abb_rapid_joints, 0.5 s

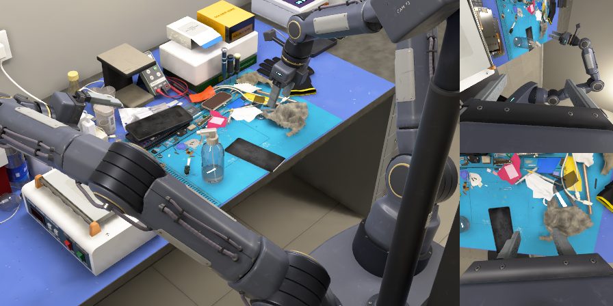R joints 12 29 -1 87 -13 50 -15, 544 -322 875, 21 11 -97, 15 -99 -7, 60. L joints 17 42 10 47 31 107 -14, 549 214 1059, -17 -85 -50, -10 -49 86, 110. Torso joints 424. Camera -345 761 1847, 54 -55 -64, -71 -71 1
T_ROB_R: MoveAbsJ [11.9,28.9,-0.7,87.0,-13.4,49.5,-15.3], vmax, fine, tool0;
T_ROB_R: g_MoveTo 59.9;
T_ROB_L: MoveAbsJ [17.4,42.3,10.1,47.4,30.8,106.6,-13.7], vmax, fine, tool0;
T_ROB_L: g_MoveTo 109.8;
Set_torso [424.1];

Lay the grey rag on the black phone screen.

T_ROB_R: MoveAbsJ [11.7,38.4,-6.1,67.2,-15.8,68.6,-10.2], vmax, fine, tool0;
T_ROB_L: MoveAbsJ [17.4,42.2,10.2,47.5,30.8,106.6,-13.7], vmax, fine, tool0;
